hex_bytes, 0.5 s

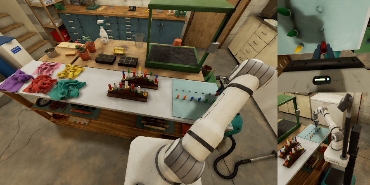R 652 661 519, 0 100 0, 19 0 98, 19. Base. Camera 707, 0 79 62, 100 0 0

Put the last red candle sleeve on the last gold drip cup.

93F7B464B800800800FFF800800800
